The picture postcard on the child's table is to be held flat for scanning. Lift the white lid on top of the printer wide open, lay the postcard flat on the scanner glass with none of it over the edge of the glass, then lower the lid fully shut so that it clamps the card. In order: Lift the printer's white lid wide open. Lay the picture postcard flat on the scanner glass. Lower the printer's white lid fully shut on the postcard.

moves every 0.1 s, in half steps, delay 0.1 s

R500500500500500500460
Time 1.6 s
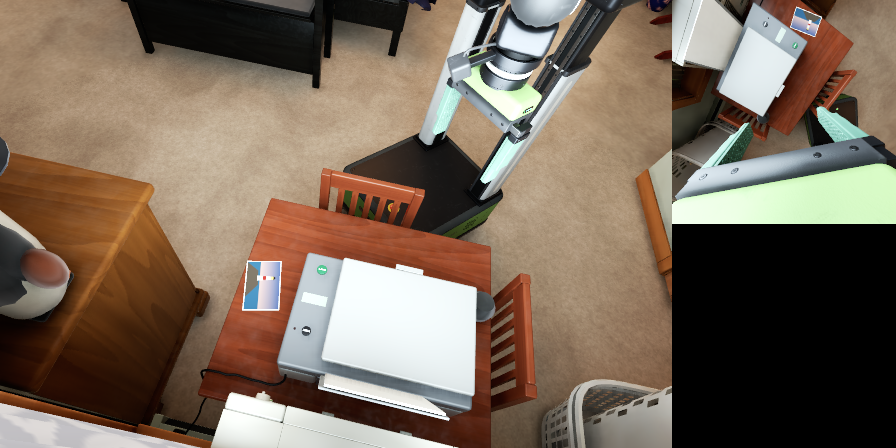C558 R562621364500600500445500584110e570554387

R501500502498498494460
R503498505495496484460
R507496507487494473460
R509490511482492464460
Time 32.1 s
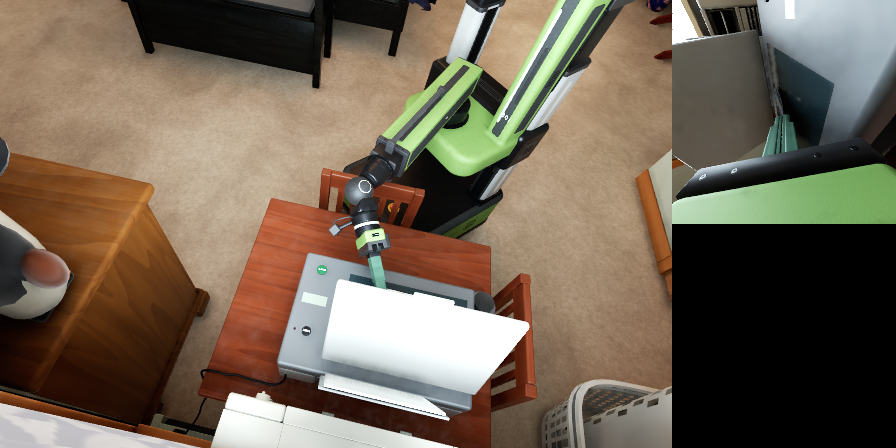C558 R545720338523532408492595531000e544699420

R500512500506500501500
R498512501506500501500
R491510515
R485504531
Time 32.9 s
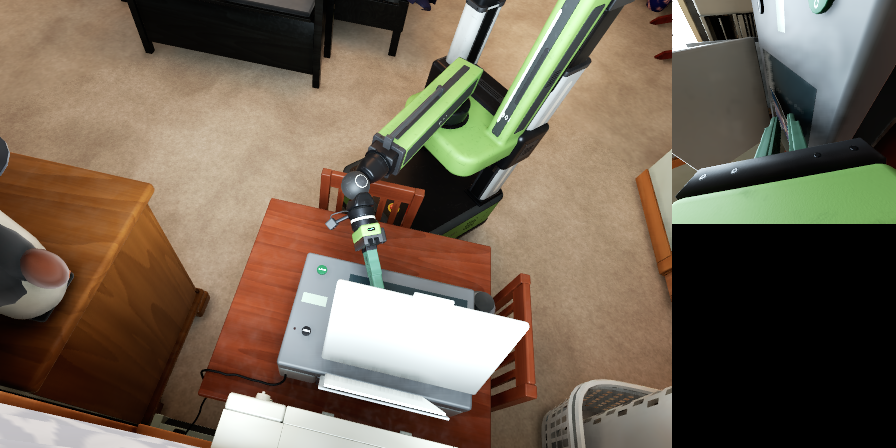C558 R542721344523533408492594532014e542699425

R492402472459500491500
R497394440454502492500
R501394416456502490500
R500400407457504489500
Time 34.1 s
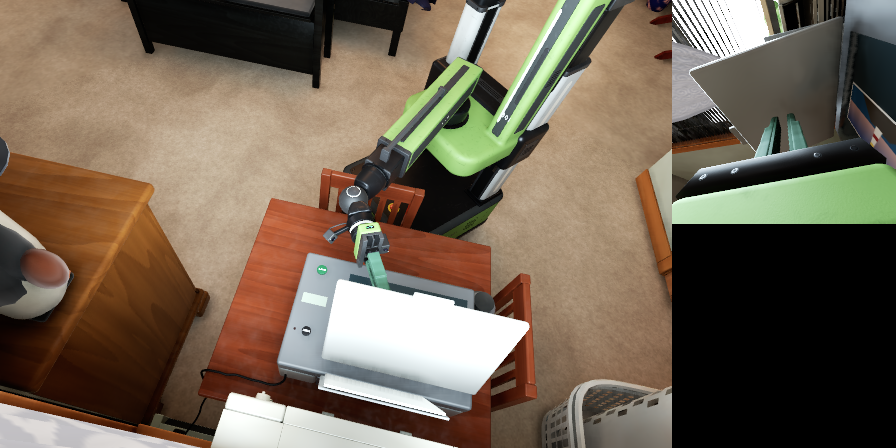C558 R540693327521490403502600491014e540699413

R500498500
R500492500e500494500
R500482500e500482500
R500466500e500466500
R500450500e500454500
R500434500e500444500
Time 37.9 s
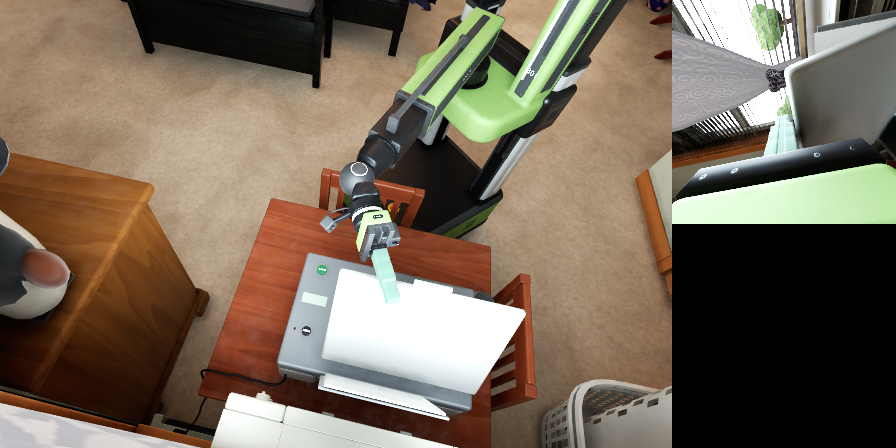C558 R538661314522503402499600503000e536659398

R521574598530500507500
R520586594536500508500
R520594590540500510500
R517604582544500510500
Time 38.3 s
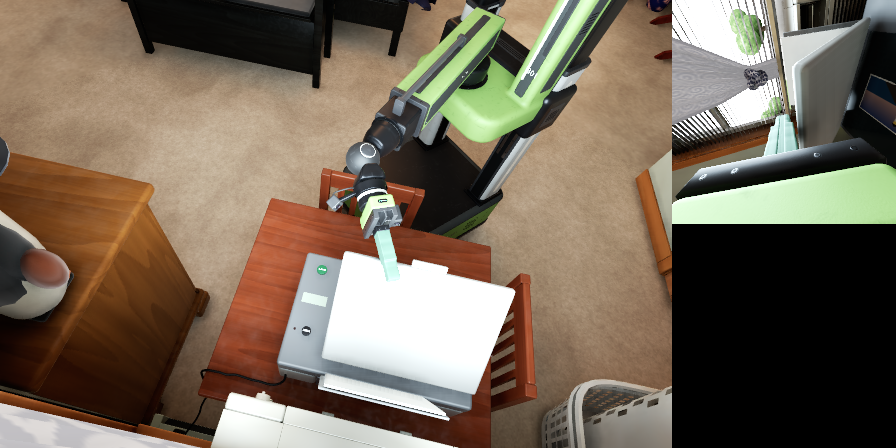C558 R541672329521519404496598519000e541659412

R516608573548500512500
R513610565550500511500
R513610556551500512500
R510606548553500511500
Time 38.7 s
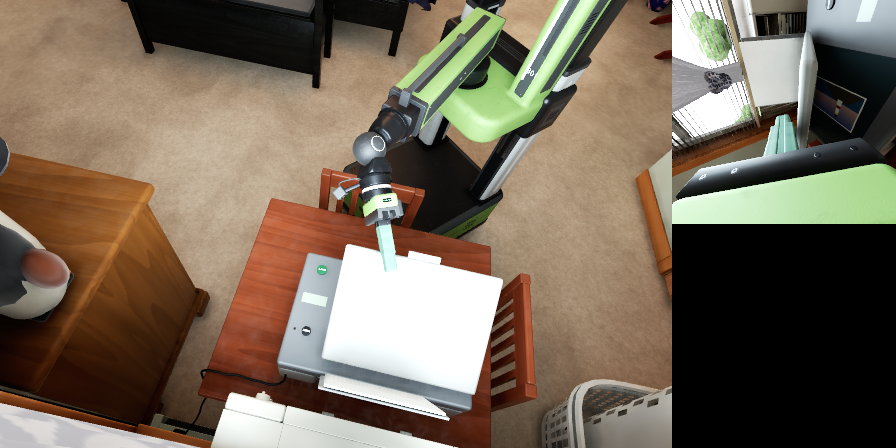C558 R543688340519543412490590542000e545659419

R510602541553500511500
R506596532551500510500
R505588526550500511500
R504574517544500510500
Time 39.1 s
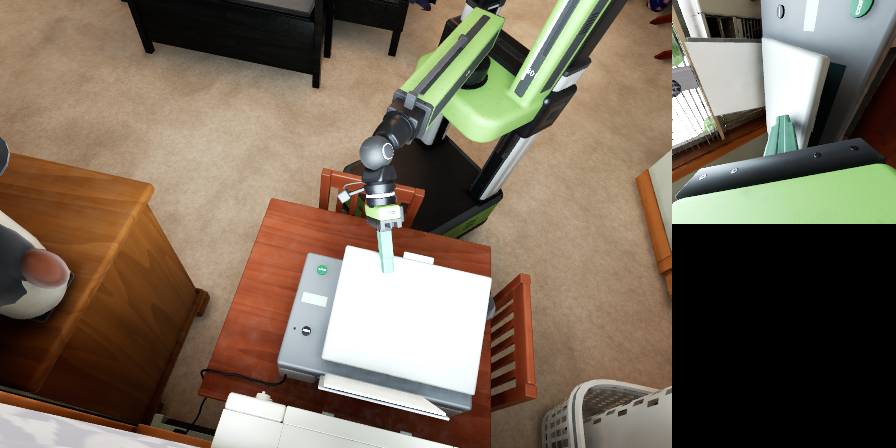C558 R545703346516566426486575564000e548659417

R503558512536500508500
R500544507530500507500
R500536504525500505500
R499532503522500505500
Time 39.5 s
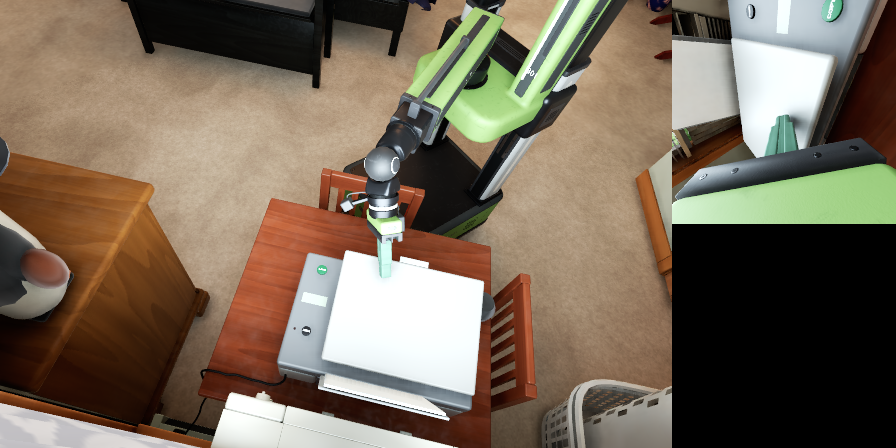C558 R545712348513579441483561577000e549659410

R499528503522500505500
R501526502520500506500
R501526502520500506500
R501524502520500506500
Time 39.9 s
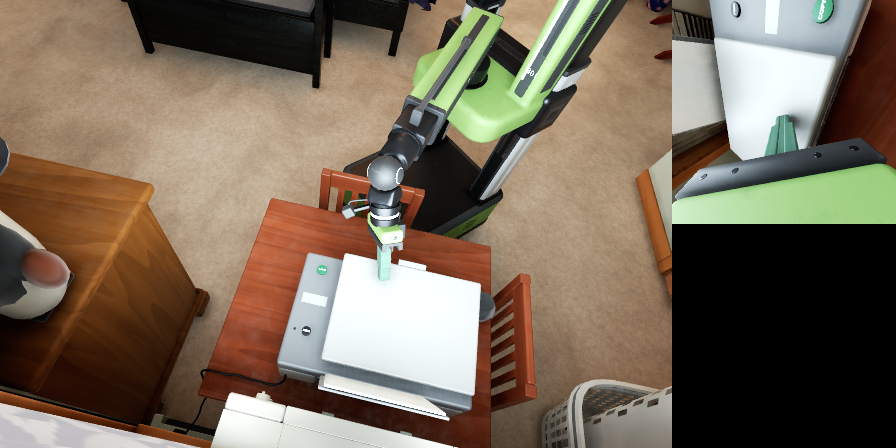C558 R545717349511586450481551584000e550659404

R500522500522500505500
R500522500521500503500
R502520499521500503500
R502520499519500504500
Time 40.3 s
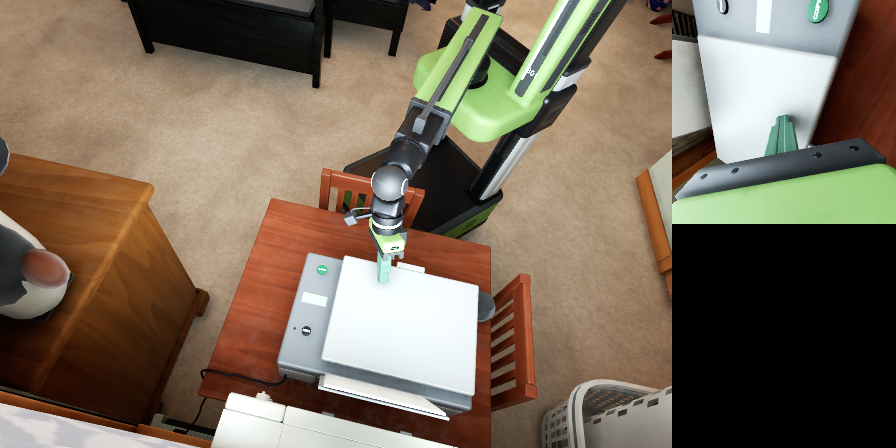C558 R545720349509591460480541589000e551659398

R501518497520500506500
R501518497520500506500
R501514497519500504500
R501504497504500500500
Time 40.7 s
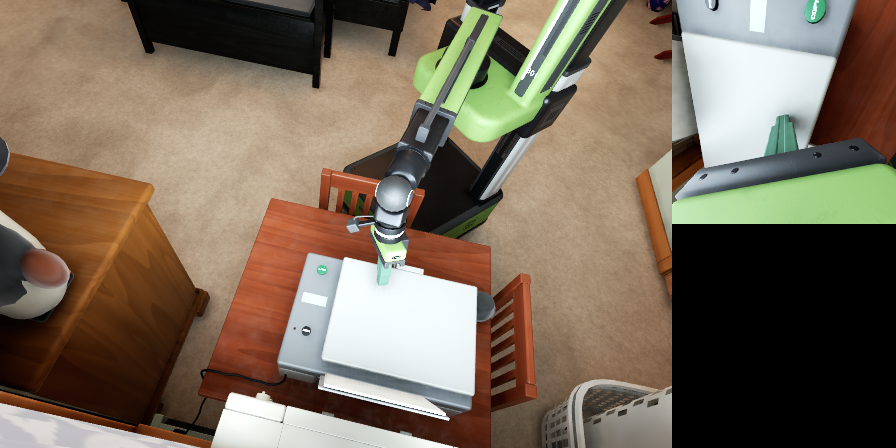C558 R545723349506595470479530593000e552659392

R501492497488498493500
R501478497470498491500
R501466497460498490500
R500460500460500493500
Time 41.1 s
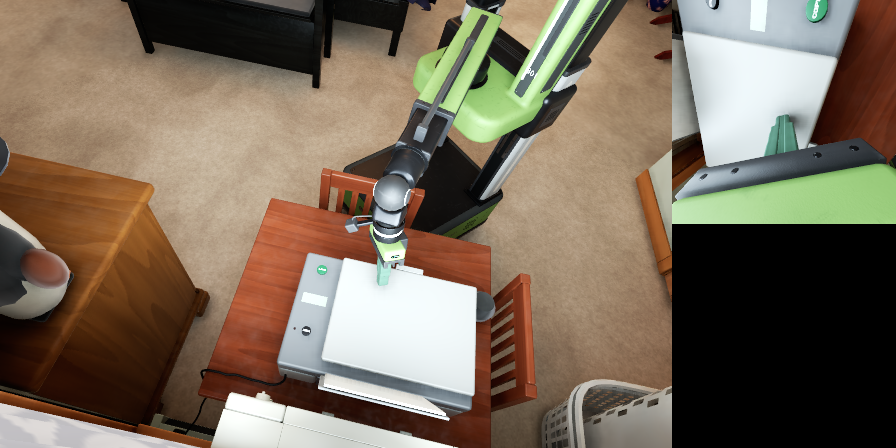C558 R545722348508593465479536591000e551659392

R498460501465502494500
R498472501476502496500
hold
hold
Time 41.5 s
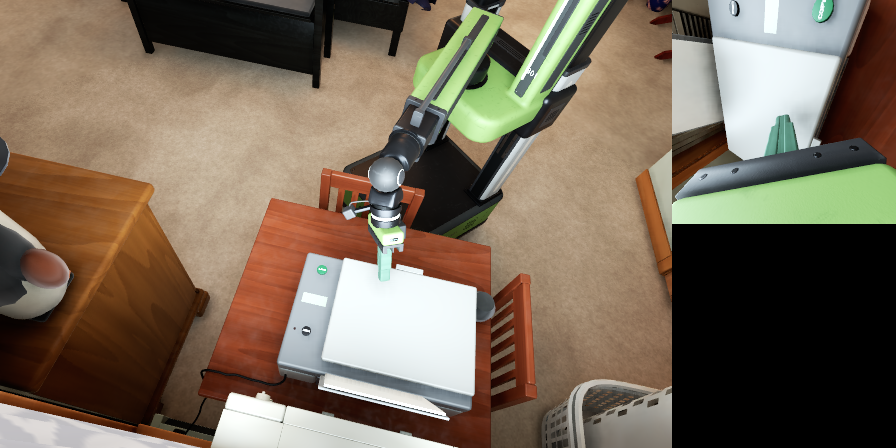C558 R545716349511586449481552584000e550659404

hold
hold
R501490509493494493540
R505480518489486486540
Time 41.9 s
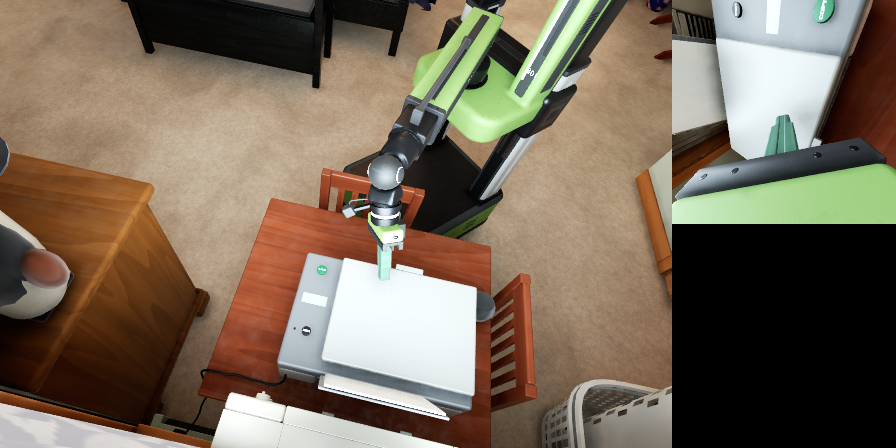C558 R545716349511585448481553583000e550659405

R507466529481480481540
R508456535474476479540
R509446537470476479540
R508438538465476480540
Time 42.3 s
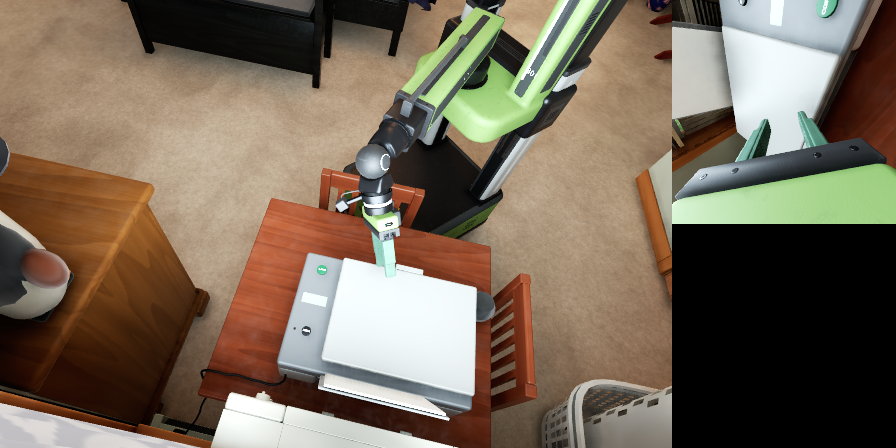C558 R546711353524578442479563575055e545659411

R508430535462476482540
R506426534460476486534
R506422532458478487500
R506422532459480488500
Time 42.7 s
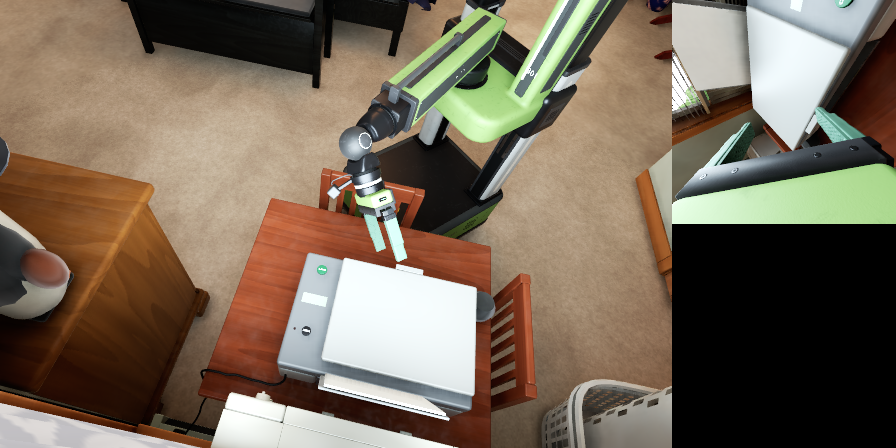C558 R548701358539562432477578558110e538659422

R504428528463484491500
R502440522468488495500
R503460515
hold
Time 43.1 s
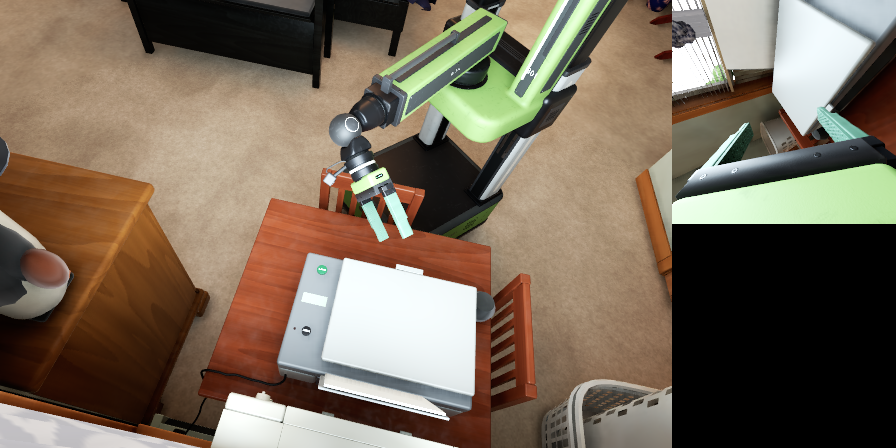C558 R548690363547547425476588540110e534659430

hold
R500496500
hold
R500498500
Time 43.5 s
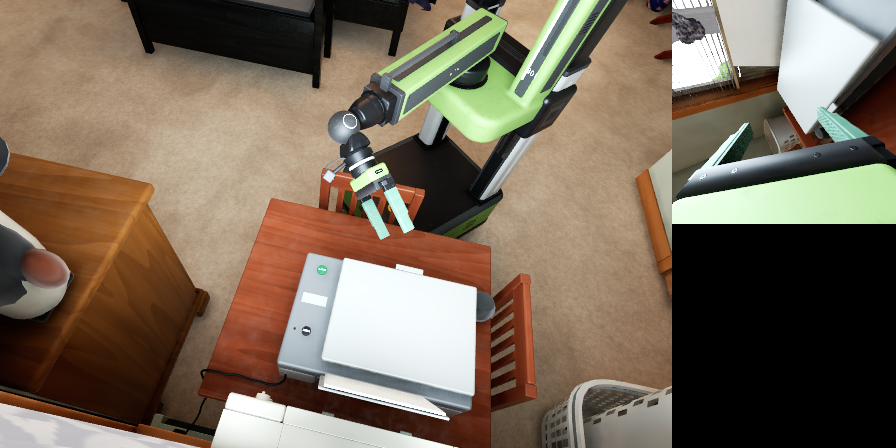C558 R548689363548544424476590537110e534659432

R500498500500500500500
hold
hold
R500500500
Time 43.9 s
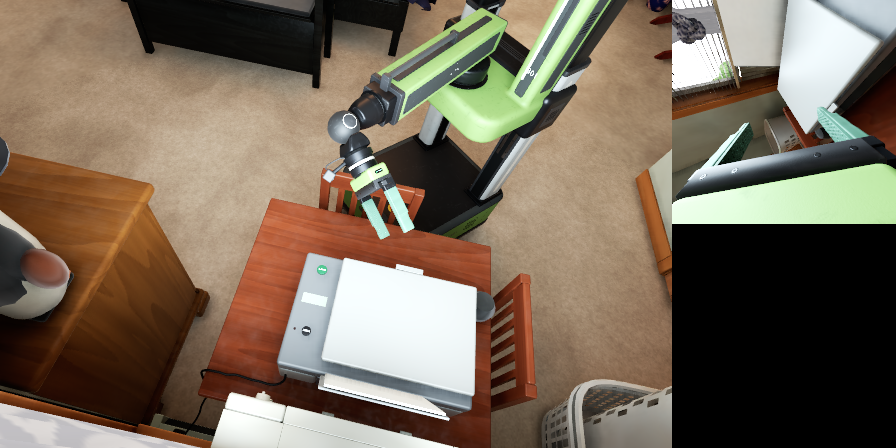C558 R548688363548544424476590537110e534659432

hold
hold
hold
hold
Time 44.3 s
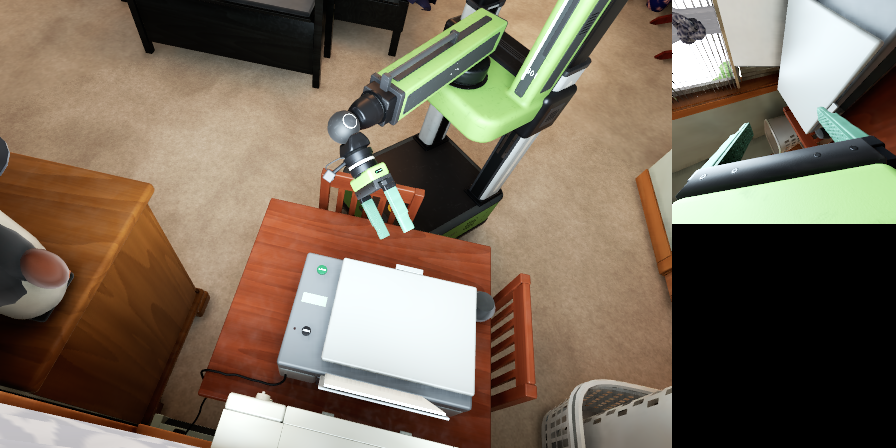C558 R548688363548544424476590537110e534659432

done
